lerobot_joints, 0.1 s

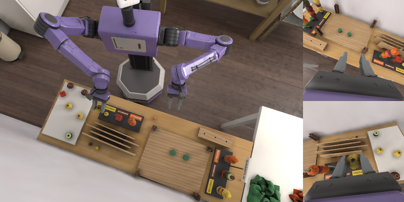R joints 151 24 46 117 -70 -69 -66, 532 -116 224, 65 -14 -74, -21 -98 0, 40. L joints 152 85 53 135 52 92 23, 473 301 249, 67 0 -74, 0 -100 0, 39. Torso joints 701. Base. Camera 701 207 1303, -23 -3 -97, -12 99 0
{"right_j1.pos": 151.2, "right_j2.pos": 23.5, "right_j3.pos": 46.2, "right_j4.pos": 117.1, "right_j5.pos": -69.7, "right_j6.pos": -69.2, "right_j7.pos": -65.7, "right_grip.pos": 43, "left_j1.pos": 152.1, "left_j2.pos": 85.1, "left_j3.pos": 53.1, "left_j4.pos": 134.8, "left_j5.pos": 51.8, "left_j6.pos": 91.7, "left_j7.pos": 23.3, "left_grip.pos": 41, "t1.pos": 700.7, "forward.pos": 0.0, "left.pos": 0.0, "turn_left.pos": 0.0}

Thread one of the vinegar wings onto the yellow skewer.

{"right_j1.pos": 150.8, "right_j2.pos": 23.3, "right_j3.pos": 45.9, "right_j4.pos": 117.5, "right_j5.pos": -70.5, "right_j6.pos": -68.7, "right_j7.pos": -65.0, "right_grip.pos": 39, "left_j1.pos": 152.1, "left_j2.pos": 85.1, "left_j3.pos": 53.2, "left_j4.pos": 134.9, "left_j5.pos": 51.8, "left_j6.pos": 91.7, "left_j7.pos": 23.3, "left_grip.pos": 41, "t1.pos": 700.7, "forward.pos": 0.0, "left.pos": 0.0, "turn_left.pos": 0.0}
